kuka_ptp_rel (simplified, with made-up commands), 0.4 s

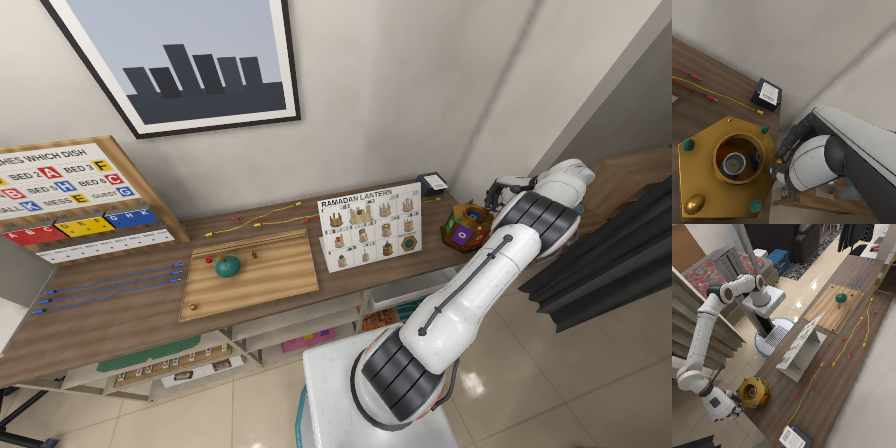R joints 65 55 53 20 62 -84, 498 -664 951, 1 0 -100, 97 -26 1, 7, tips 29 54 176, 27 89 177, 3 76 177, -14 59 88, -30 58 79. Torso joints 531. Base. Head -15 48. Camera 17 133 1597, 65 -17 -74, -26 -97 0

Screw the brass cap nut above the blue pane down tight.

GRIP(15.4)
SET_thumb({thumb_x -16.1, thumb_y -2.7, thumb_z 0.2})
SET_index({index_x 11.6, index_y -10.2, index_z 0.2})
SET_middle({middle_x 8.8, middle_y 12.3, middle_z -0.1})
